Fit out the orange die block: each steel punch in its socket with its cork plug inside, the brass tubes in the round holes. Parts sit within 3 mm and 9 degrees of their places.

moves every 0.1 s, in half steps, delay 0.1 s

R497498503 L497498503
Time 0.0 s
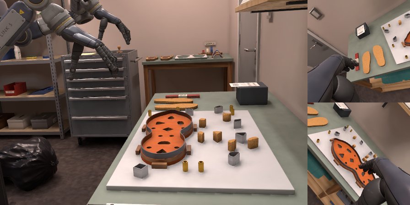C514 R457533454500600500599500516096t515488623i521606624m504606625r487607622l472604602e377533431 L460516554500600500401500484096t515512623i521394624m504394625r487393622l472396602e415481625

B502498499
B506492495
L500500500 B512484489
R503502495 B518476484
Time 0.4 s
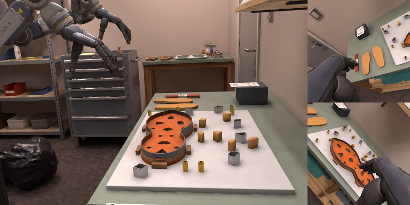C514 R457532450500600500599500514096t515488623i521606624m504606625r487607622l472604602e378533427 L463515551500600500401500486096t515512623i521394624m504394625r487393622l472396602e420481621

B524469479
B528462475
B532457471
B535453469
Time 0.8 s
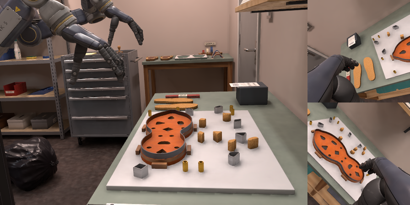C514 R465533426499600500600501507096t515488623i521606624m504606625r487607622l472604602e384533410 L478516526500600500400500493096t515512623i521394624m504394625r487393622l472396602e440481600

B537450467
B539448465
B539447464
B539447465
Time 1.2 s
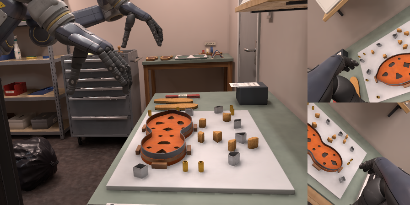C514 R471533393500600500600501496096t515488623i521606624m504606625r487607622l472604602e389533385 L495516490500600500400500504096t515512623i521394624m504394625r487393622l472396602e465481568

B538448466
L495498503 B536451467
B533456470
B529461474
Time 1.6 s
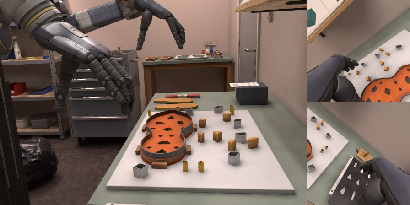C514 R474533360500600501599501486096t515488623i521606624m504606625r487607622l472604602e391533361 L507516454500600500401500514096t515512623i521394624m504394625r487393622l472396602e485481536

B525466478
B520473482
B515481487
B509489492
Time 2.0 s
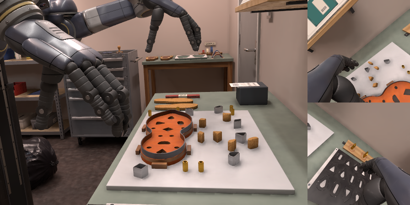C514 R474533341500600501598501480096t515488623i521606624m504606625r487607622l472604602e391533347 L512516434500600500402500520096t515512623i521394624m504394625r487393622l472396602e495481517

hold
hold
hold
hold
